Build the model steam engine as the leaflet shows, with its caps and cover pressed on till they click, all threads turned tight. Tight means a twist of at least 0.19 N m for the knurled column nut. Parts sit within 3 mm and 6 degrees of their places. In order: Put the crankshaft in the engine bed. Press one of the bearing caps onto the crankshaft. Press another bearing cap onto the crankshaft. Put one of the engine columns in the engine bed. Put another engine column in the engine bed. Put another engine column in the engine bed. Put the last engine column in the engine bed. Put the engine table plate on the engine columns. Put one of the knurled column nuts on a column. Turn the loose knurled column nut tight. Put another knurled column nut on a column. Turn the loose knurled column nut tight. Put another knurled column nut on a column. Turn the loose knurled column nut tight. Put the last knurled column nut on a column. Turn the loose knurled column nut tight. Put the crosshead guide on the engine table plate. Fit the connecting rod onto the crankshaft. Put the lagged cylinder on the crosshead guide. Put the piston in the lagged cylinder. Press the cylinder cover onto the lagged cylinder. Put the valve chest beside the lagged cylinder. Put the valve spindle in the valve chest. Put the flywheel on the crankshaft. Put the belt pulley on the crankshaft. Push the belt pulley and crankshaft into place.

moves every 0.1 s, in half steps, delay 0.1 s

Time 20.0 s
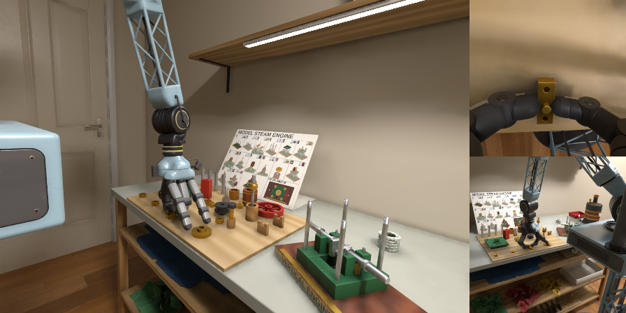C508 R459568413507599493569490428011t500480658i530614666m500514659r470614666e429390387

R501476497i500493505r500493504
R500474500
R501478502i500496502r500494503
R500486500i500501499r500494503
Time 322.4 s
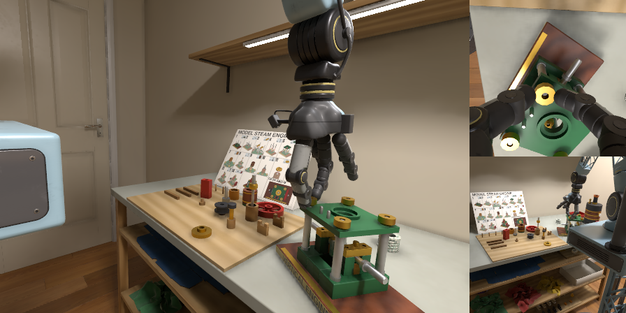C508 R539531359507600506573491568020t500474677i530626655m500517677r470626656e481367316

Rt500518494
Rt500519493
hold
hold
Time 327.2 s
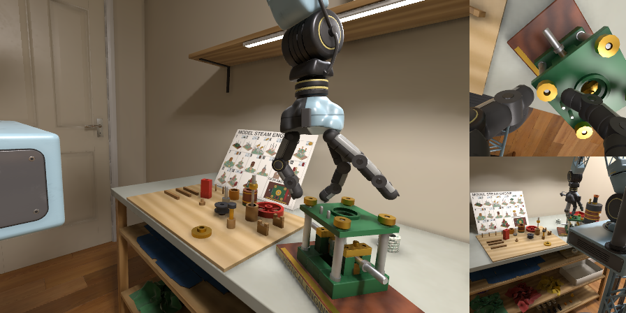C508 R539529358508600496593491463030t500472676i530625657m500526678r470625656e470367336

R500500500502410499500
R499500498501412502500
R501500497501412502500
R502500499500416500500e527500446
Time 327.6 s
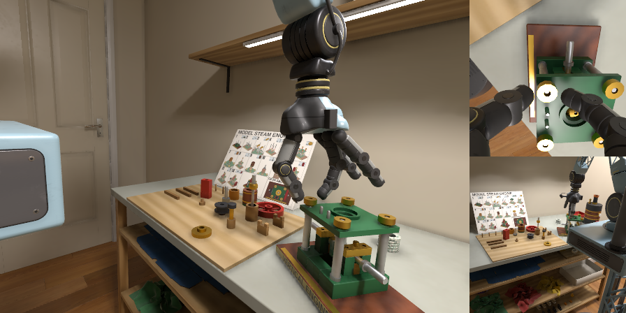C508 R539530358508600502595492529030t500472676i530625657m500526678r470625656e474366326

R500500500502426499500
R499506498503452501500
R500514500501480502500
R501512502
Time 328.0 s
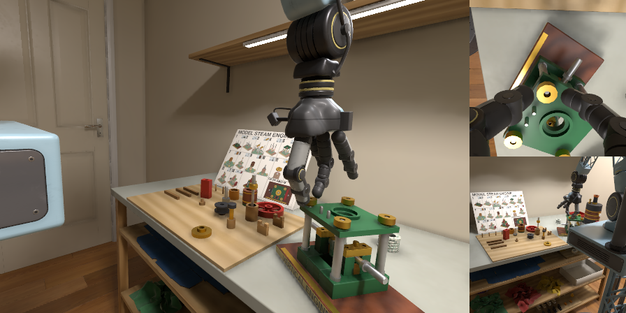C508 R539530358506600506572491568030t500472676i530625657m500526678r470625656e479366316

hold
R499500498
hold
Rt500505500i500501499m500493500r500501499
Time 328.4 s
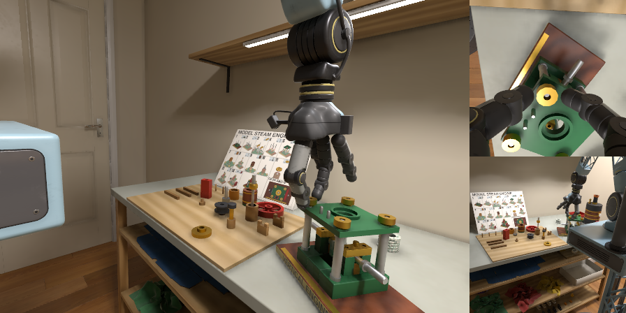C508 R539532358506600506572492569030t500472676i530625657m500526678r470625656e481367317

Rm500481494
Rm500481494
Ri500501499m500479491
Rt500504500m500479491
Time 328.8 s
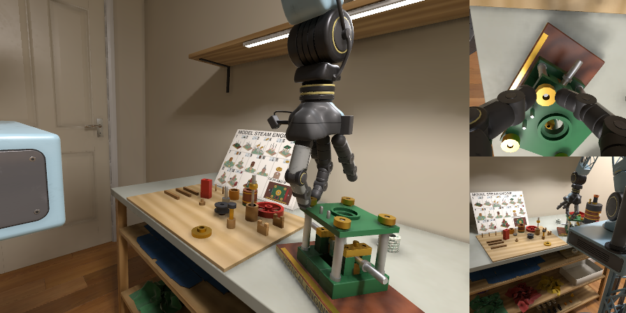C508 R539532359506600506572491569020t500475676i530626656m500518677r470626656e481367317

Rt500507499
Rt500510498
Rt500512497
Rt500513496
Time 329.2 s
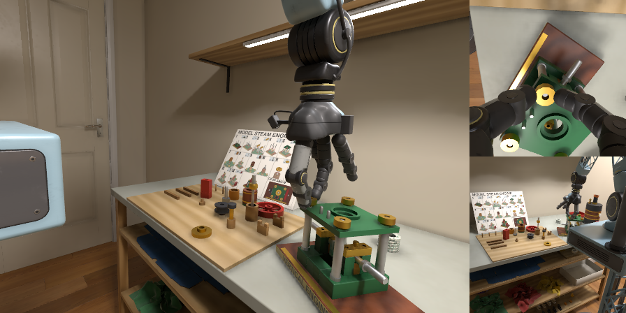C508 R539531359506600506572491569019t500475677i530626655m500517677r470626656e481367317

Rt500514495
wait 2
R497500499500528500500
R497500499500558500500
R497500499500580500500
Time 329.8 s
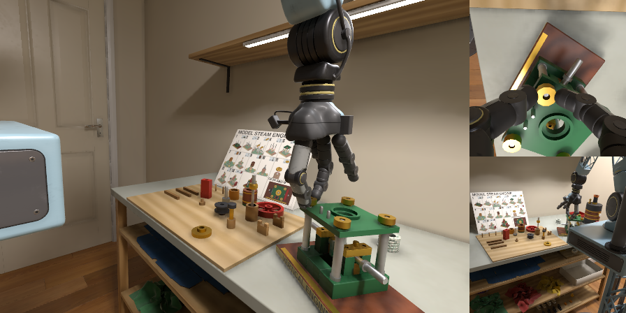C508 R539532358507600506577491563018t500477676i530626655m500518677r470626656e480367318

R497500499500588500500
R498500501500592500500
R498500501498594501500
R498500501498594501500
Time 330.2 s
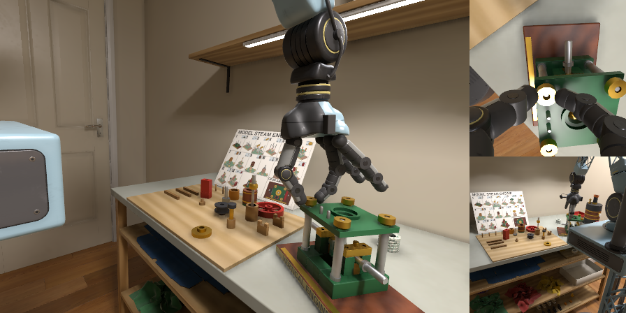C508 R539532358509600501599491506018t500477676i530626655m500518677r470626656e475367328

R498500501498596501500
R498500501500598500500
R498500501500600500500
R498500501498602501500
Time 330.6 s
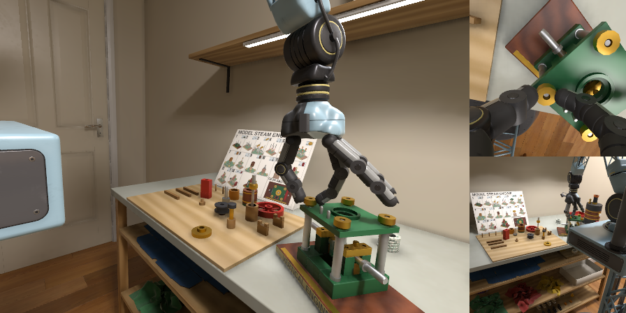C508 R539532358507600495580492440018t500477676i530626655m500518677r470626655e470369339

R498500501498604501500
R498500501498606501500
R498500501500606500500
R499500503500606500500
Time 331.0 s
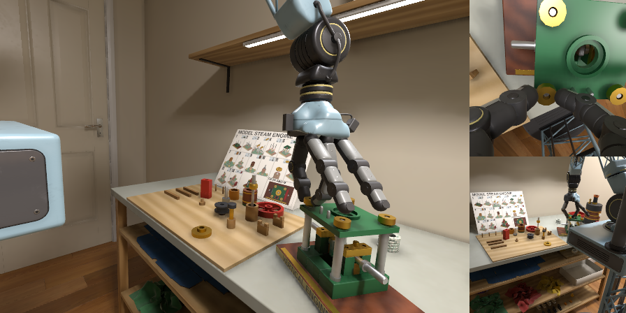C508 R539532358501600492516491402018t500477676i530626655m500518677r470626655e467372349

R500500500498606501500
R500502500498606501500
R500502500500606500500
R500500500500602500500
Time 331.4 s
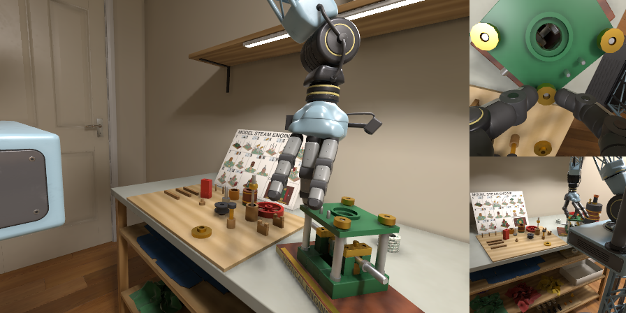C508 R539532358495600492441491420018t500477676i530626655m500518677r470626655e465377359

R500500500500588500500
R500502500500568500500e499510515
R500500500500536500500
hold
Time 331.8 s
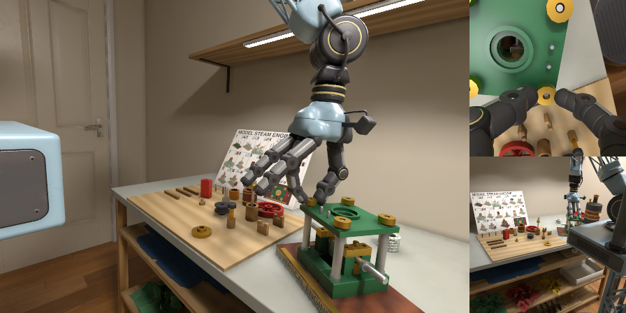C508 R539532358492600497404491473018t500477676i530626655m500518677r470626655e463380365

R500502500500500500500
hold
R500500500t500501500m500486495
Rt500500499m500496499
R500498500t500500499m500501500
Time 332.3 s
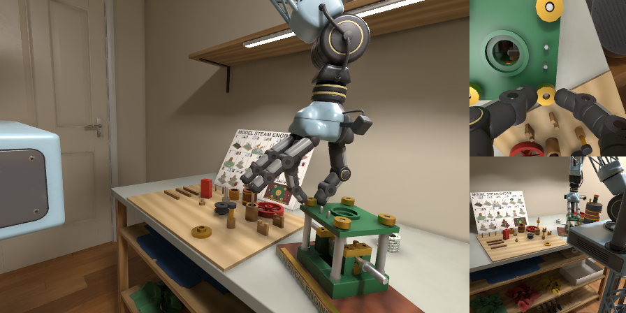C508 R539532358491600498403491477019t500476677i530626655m500518677r470626655e464380365

R500492500500488500500t500501500
R500486500500472500500t500501500m500501500
R500488500502452499500t500499500m500501500
R500496500500430500500t500497500m500503500
